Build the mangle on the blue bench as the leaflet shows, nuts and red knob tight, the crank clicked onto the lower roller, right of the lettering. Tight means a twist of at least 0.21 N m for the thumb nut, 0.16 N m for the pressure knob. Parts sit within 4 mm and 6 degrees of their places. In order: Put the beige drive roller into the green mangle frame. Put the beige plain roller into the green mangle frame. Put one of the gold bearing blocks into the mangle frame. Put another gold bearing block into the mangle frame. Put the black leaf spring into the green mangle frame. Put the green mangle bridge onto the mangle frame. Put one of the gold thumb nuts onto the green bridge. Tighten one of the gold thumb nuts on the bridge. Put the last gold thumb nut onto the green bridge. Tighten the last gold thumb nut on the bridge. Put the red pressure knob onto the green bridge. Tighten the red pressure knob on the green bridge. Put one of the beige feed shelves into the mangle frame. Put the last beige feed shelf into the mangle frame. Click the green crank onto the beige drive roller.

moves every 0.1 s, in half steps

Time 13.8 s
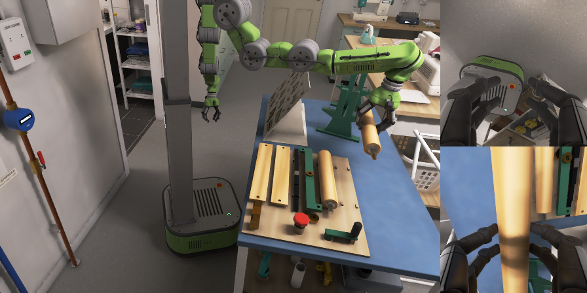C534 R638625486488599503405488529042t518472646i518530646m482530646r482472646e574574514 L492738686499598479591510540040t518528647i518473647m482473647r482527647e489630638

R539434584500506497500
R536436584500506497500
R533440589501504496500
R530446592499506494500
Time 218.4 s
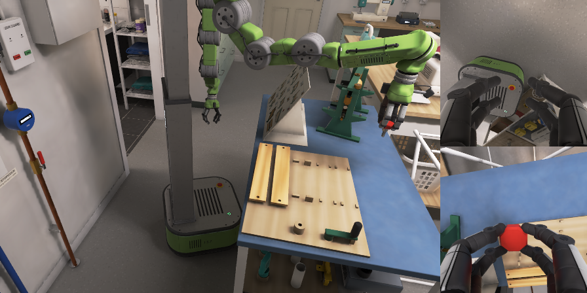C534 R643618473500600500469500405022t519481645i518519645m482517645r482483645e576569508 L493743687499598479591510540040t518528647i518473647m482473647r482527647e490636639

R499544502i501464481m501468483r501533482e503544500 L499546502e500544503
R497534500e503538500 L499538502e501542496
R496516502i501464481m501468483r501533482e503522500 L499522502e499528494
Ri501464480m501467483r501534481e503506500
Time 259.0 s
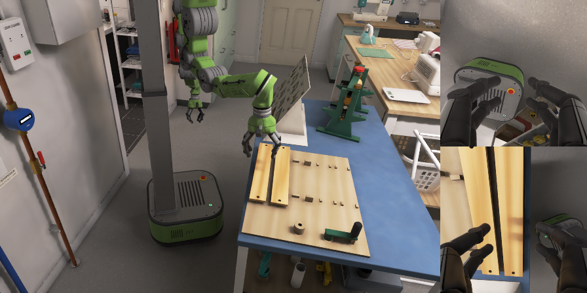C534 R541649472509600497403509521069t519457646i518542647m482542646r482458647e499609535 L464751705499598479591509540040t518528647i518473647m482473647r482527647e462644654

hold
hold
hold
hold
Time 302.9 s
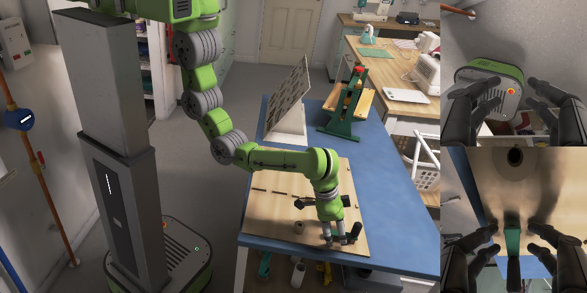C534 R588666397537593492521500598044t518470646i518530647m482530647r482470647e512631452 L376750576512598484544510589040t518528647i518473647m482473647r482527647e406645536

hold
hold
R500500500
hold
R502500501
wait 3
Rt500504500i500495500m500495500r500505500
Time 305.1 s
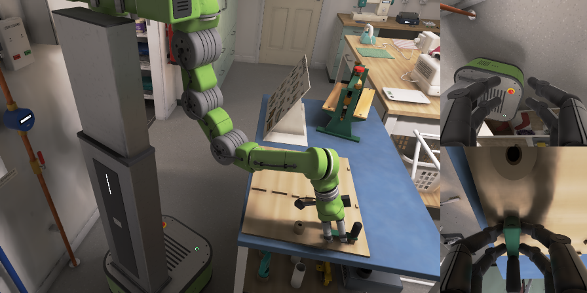C534 R589666397537593492521500598019t518481646i518516646m482514646r482482646e512631452 L376750576512598483544510589040t518528647i518473647m482473647r482527647e406645536

Ri500450459m500450458r500553457
Rt500538475r500552458
hold
Rr500551459
hold
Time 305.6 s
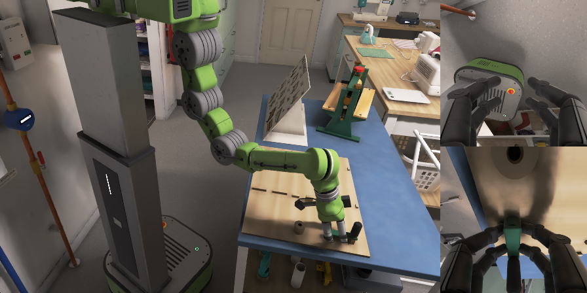C534 R589666397537593492521500598017t518482645i518516645m482514646r482484646e512631452 L376750576512598484544510589040t518528647i518473647m482473647r482527647e406645536

R496490502
R496478502
R497462498497500500500
R499452492492498501500
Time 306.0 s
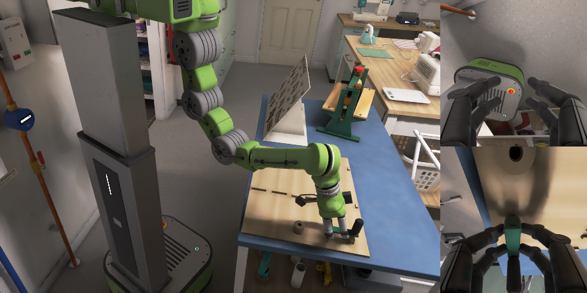C534 R588661396536593491521501598017t518483645i518516645m482514646r482484646e512630451 L376750576512598484544510589040t518528647i518473647m482473647r482527647e406645536

R499448477480498503500
R500450458465496505500
R504454439448492508500
R509456425431490510500
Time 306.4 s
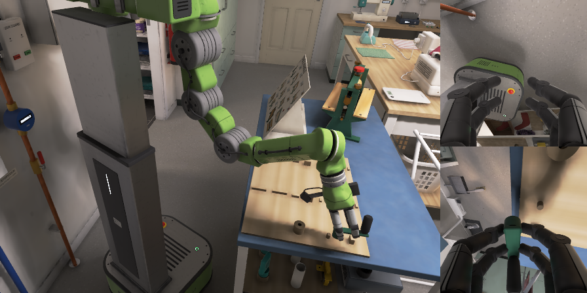C534 R589651386533588466516530594017t518483645i518516645m482514646r482484646e514628451 L376750576512598484544510589040t518528647i518473647m482473647r482527647e406645536

R514450424421486511500
R520440431419484511500
R526426445420480510500
R535418461421478511500
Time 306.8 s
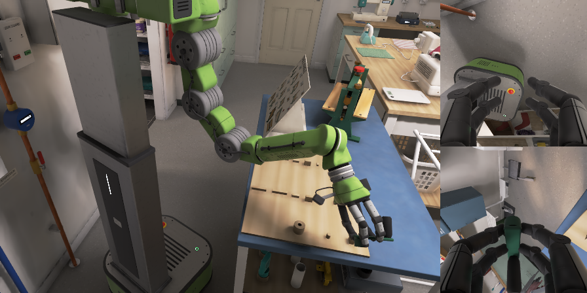C534 R594638371534560428501577564017t518483645i518516645m482514646r482484646e515630456 L376750576512598484544510589040t518528647i518473647m482473647r482527647e406645536

R541412480424478510500
R547410496427476510500
R550412513433474509500
R552416527437474509500
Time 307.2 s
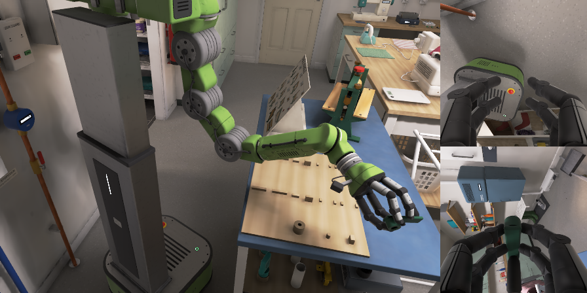C534 R605618370545523414487597519017t518483645i518516646m482514646r482484646e515633459 L376750576512598484544510589040t518528647i518473647m482473647r482527647e406645536

R554420538439474511500
R556428549441474510500
R555434558445474508500
R554442565449474510500
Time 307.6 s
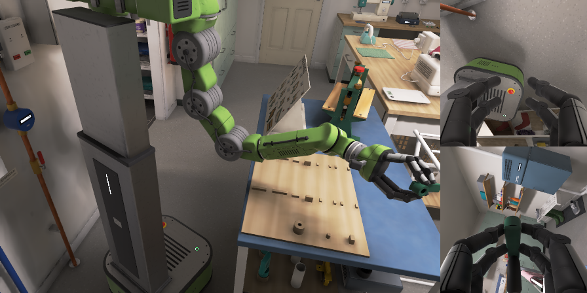C534 R617603381560492420480595476017t518483645i518516646m482514646r482484646e514634462 L376750576512598484544510589040t518528647i518473647m482473647r482527647e406645536

R554448572450472511500
R551456577451474510500
R549464583453474511500
R549472586455474512500
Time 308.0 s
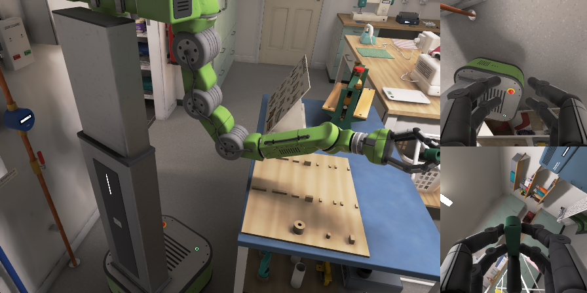C534 R629594398575474439479578441017t518483645i518516646m482514646r482484646e515634464 L376750576512598483544510589040t518528647i518473647m482473647r482527647e406645536

R547480589456474513500
R545486593458474512500
R542494593460472511500
R539504594464472513500
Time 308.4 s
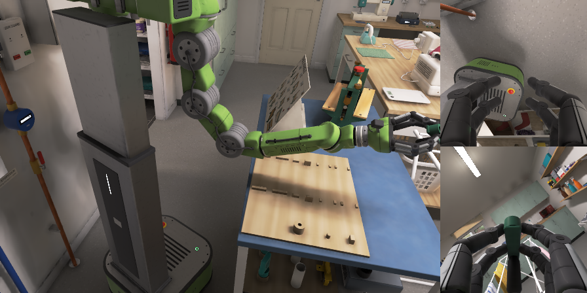C534 R638592416585467460485558420017t518483645i518516646m482514646r482484646e515633466 L376750576512598483544510589040t518528647i518473647m482473647r482527647e406645536

R535512593468472514500
R531520595472470515500
R528526596475470514500
R526530594478468514500
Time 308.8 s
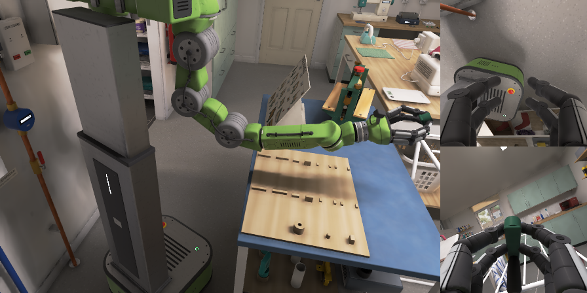C534 R647597440595471488500536407017t518483645i518516645m482514646r482484646e513625468 L376750576512598483544510589040t518528647i518473647m482473647r482527647e406645536

R522534594481468513500e504462505 Le502500501
R518538593480468515500
R512540594480468515500
R508542593480468515500
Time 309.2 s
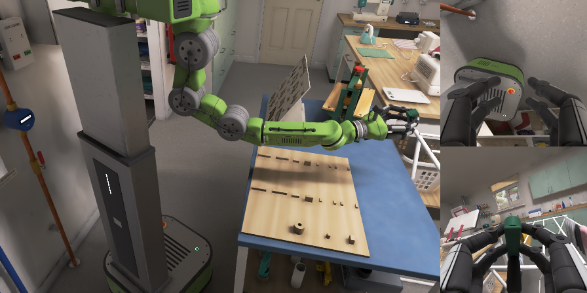C534 R650605458597480511516524404017t518483645i518516645m482514646r482484646e514619470 L376750576512598483544510589040t518528647i518473647m482473647r482527647e406645536

R503544593480466515500
R497546591481466513500
R491546589482466515500
R487548588480466515500
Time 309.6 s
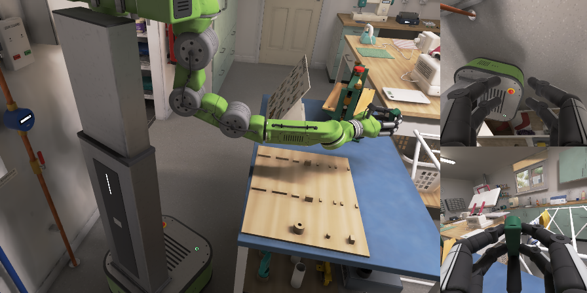C534 R650617481592495539539512409017t518483645i518516645m482514646r482484646e516616471 L376750576512598483544510589040t518528647i518473647m482473647r482527647e406645536

R482550585480466515500
R476552583481466513500
R471554580481464513500
R466554576480464515500
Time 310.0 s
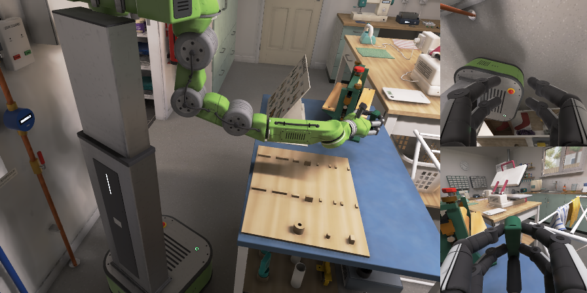C534 R644629500579511560560504420017t518483645i518516645m482514646r482484646e518615472 L376750576512598483544510589040t518528647i518473647m482473647r482527647e406645536

R460556574480464515500e515488506
R455558571480462515500e515488506
R453556567481462513500e520490507
R455554561481464513500e520492507
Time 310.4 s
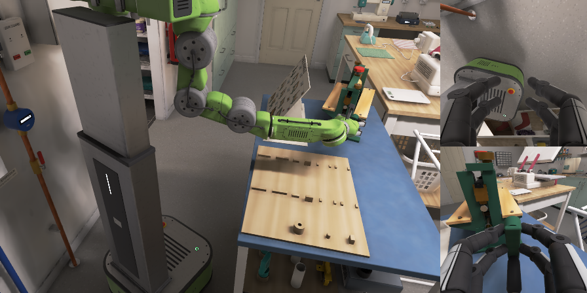C534 R636641513562526574577500436017t518483645i518516645m482514646r482484646e521613474 L376750576512598483544510589040t518528647i518473647m482473647r482527647e406644536

R462548554485470511500e520492509
R473540549487476508500
R486532541491484506500
R499524533
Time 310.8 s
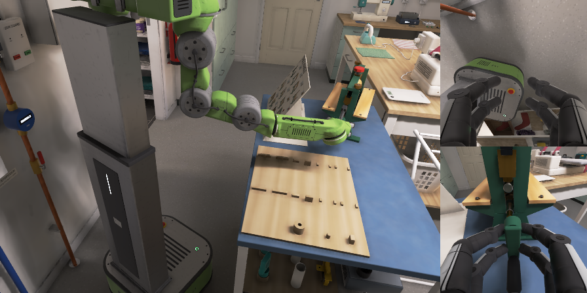C534 R630650524546537581587500450017t518483645i518516645m482514646r482484646e525612476 L376750576512598483544510589040t518528647i518473647m482473647r482527647e406644536

R504514522499496502500
R505506513t501537476i499450459m499450458r499551459
R504500505i499450459m499450458r499551459
Ri499450459m499450458r499551459
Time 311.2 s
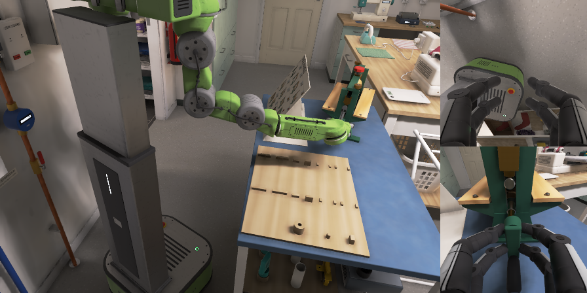C534 R631653528544538581588500452017t518483645i518516645m482514646r482484646e528612477 L376750576512598483544510589040t518528647i518473647m482473647r482527647e406644536

Ri499450459m499450458r499551459
Ri499450459m499450458r499551459
Ri499450459m499450458r499551459
Ri499450459m499450458r499551459
R499496502i499450459m499450458r499551459
R498496503498502499500i499450459m499450458r499551459
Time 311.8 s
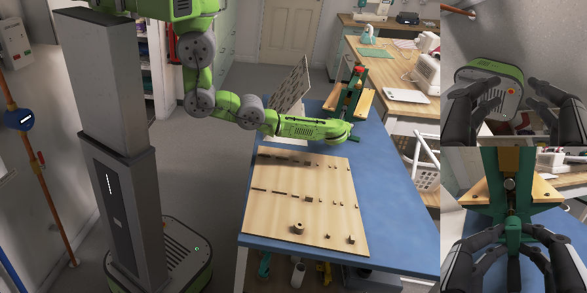C534 R631653528545538581588500452017t518483645i518516645m482514646r482484646e528612477 L376750576512598483544510589040t518528647i518473647m482473647r482527647e406644536

R498496506496502499500i499450459m499450458r499551459
R499498512i499450459m499450458r499551459
R501498513497500500500i499450459m499450458r499551459
R502498511i499450459m499450458r499551459
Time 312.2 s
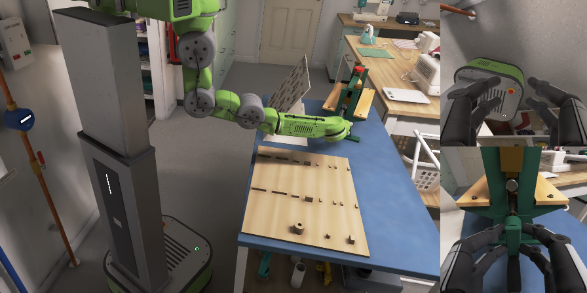C534 R631653531545540580587499451017t518483645i518516645m482514646r482484646e528612478 L376750576512598483544510589040t518528647i518473647m482473647r482527647e406644536

R503496510i499450459m499450458r499551459
R503496507i499450459m499450458r499551459
R500496503i499450459m499450458r499551459
R499496502i499450459m499450458r499551459
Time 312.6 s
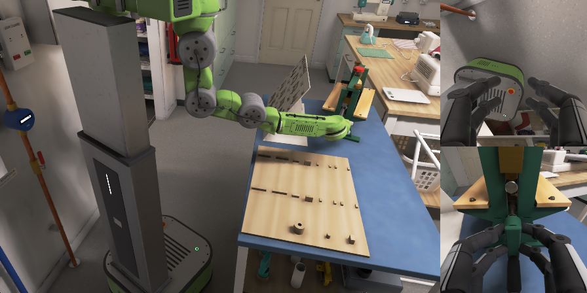C534 R632653532545540580587499451017t518483645i518516645m482514646r482484646e529612479 L376750576512598483544510589040t518528647i518473647m482473647r482527647e406644536

Ri499450459m499450458r499551459
Ri499450459m499450458r499551459
Ri499450459m499450458r499551459
Ri499450459m499450458r499551459
Ri499450459m499450458r499551459
Ri499450459m499450458r499551459
R497496498i499450459m499450458r499551459
Ri499450459m499450458r499551459
Ri499450459m499450458r499551459
Ri499450459m499450458r499551459
Ri499450459m499450458r499551459
R499496502i499450459m499450458r499551459
R501496506i499450459m499450458r499551460
R504496512
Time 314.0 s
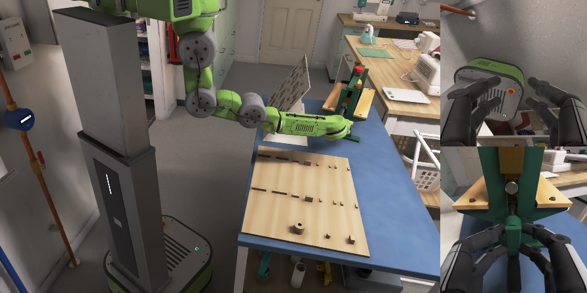C534 R632653533545540580587499451017t518483645i518516645m482514646r482484646e529612479 L376750576512598483544510589040t518528647i518473647m482473647r482527647e406644536

R507496517
R509496519
R509494519i499450460m499450458r499551460
R508494520
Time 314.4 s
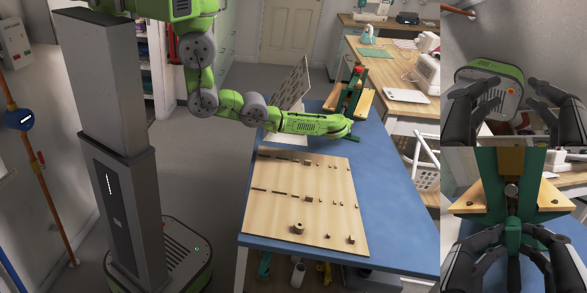C534 R634653535545540580587499451017t518483645i518516645m482514646r482484646e531611480 L376750576512598484544509589040t518528647i518473647m482473647r482527647e406644536

R509494521
R511494522
R511494520
R507494517i500451461m500451459r500551459
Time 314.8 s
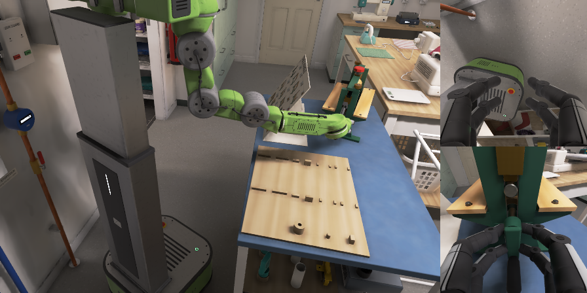C534 R634653535545540580587499451017t518483645i518515645m482514645r482484646e531611480 L376750575512598484544509589040t518528647i518473647m482473647r482527647e406644536

R505494511
R499494504
R497494498
R493494495
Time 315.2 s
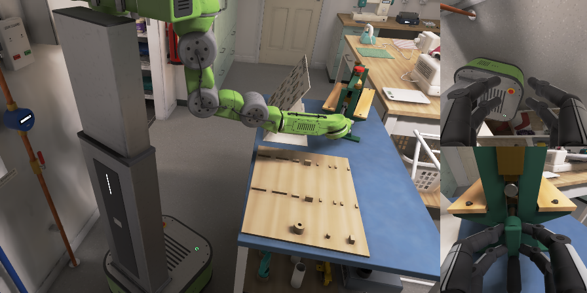C534 R634653535545540580587499451017t518483645i518516645m482514645r482484646e530611480 L376750576512598483544510590040t518528647i518473647m482473647r482527647e406644536

R490494493
R490494493
hold
hold
R494494498
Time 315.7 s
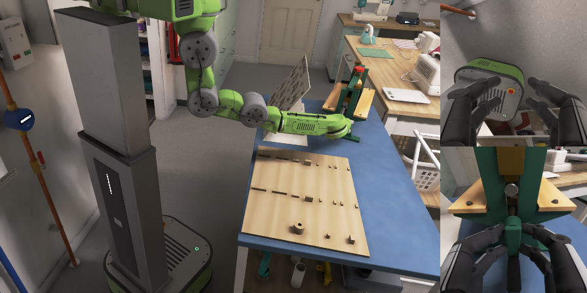C534 R634653535545540580587499451017t518483645i518516645m482514646r482484646e530612480 L376750576512598483544510589040t518528647i518473647m482473647r482527647e406644536

R496494502t500529484i500459473m500459472r500543472
R497494500t500511496i500484494m500484494r500517494
R497494500t500499500i500500501m500500501r500500501
Rt500499500i500501500m500501500r500499500
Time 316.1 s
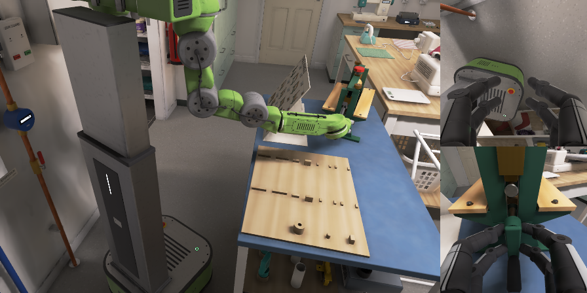C534 R634653535545540580587499451019t518481646i518517646m482515646r482483647e530611480 L376750576512598484544510589040t518528647i518473647m482473647r482527647e406644536

Rt500499499i500501499m500501499r500499499
Rt500499499i500501499m500501499r500499499
Rt500495500i500506500m500506500r500494500
Rt500488501i500512500m500514500r500488500
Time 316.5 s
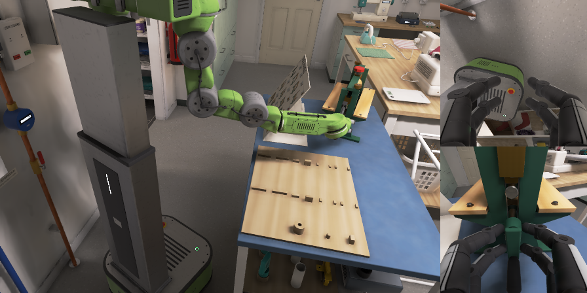C534 R634653535545540580587499451025t518479645i518520646m482518646r482480646e530611480 L376750576512598483544510589040t518528647i518473647m482473647r482527647e406644536

hold
Rt500494501i500507500m500508500r500494500
R495500497t500500501
R489492485
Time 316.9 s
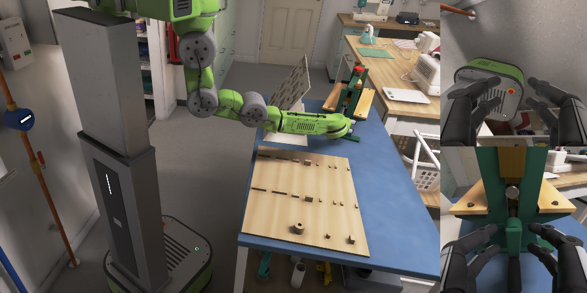C534 R633653535545540580587499451045t518469646i518530646m482530646r482470646e530611480 L376750576512598483544510589040t518528647i518473647m482473647r482527647e406644536

R482482470
R475472456
R468464448
R465452441500500500500
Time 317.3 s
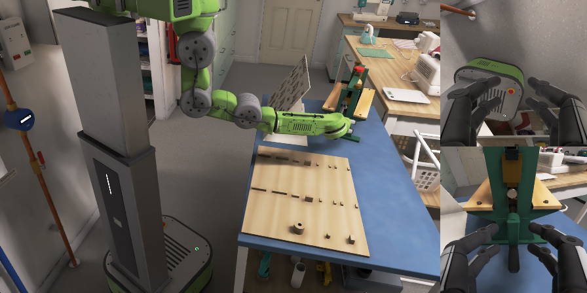C534 R629648526545540580587499451044t518470647i518530646m482530646r482470646e524611477 L376750576512598483544510589040t518528647i518473647m482473647r482527647e406644536

R465446441
R468446448
R474452457e479480488 Le500502500
R481462467
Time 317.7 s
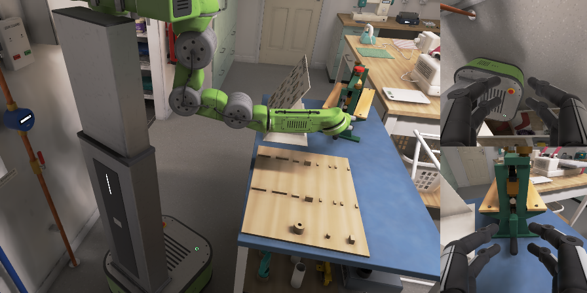C534 R623637516546540579587499450044t518470647i518530646m482530646r482470646e517609474 L376750576512598483544510589040t518528647i518473647m482473647r482527647e406644536

R488476479
R493488490
R498494496
hold
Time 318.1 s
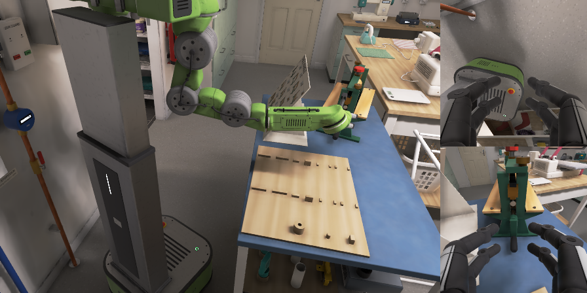C534 R621634513546540580587499451044t518470647i518530646m482530646r482470646e516607473 L376750576512598483544510589040t518528647i518473647m482473647r482527647e406644536

hold
hold
hold
hold
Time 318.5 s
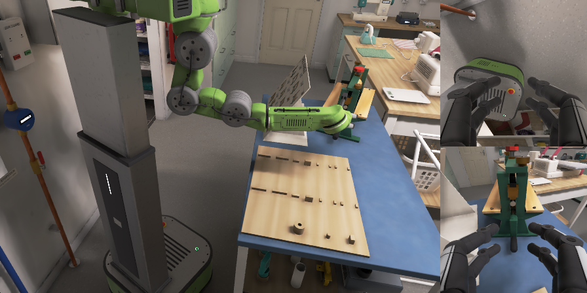C534 R621634513545540580587499451044t518470647i518530646m482530646r482470646e516607473 L376750576512598483544510589040t518528647i518473647m482473647r482527647e406644536

hold
hold
hold
hold
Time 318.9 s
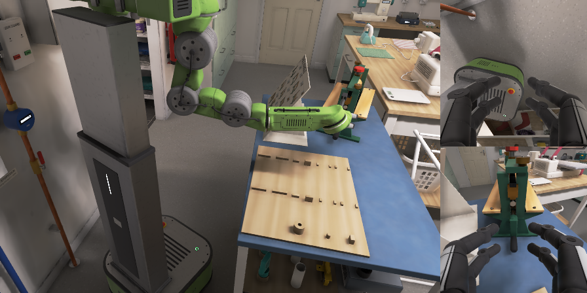C534 R621634513545540580587499451044t518470647i518530646m482530646r482470646e516607473 L376750576512598483544510589040t518528647i518473647m482473647r482527647e406644536

done
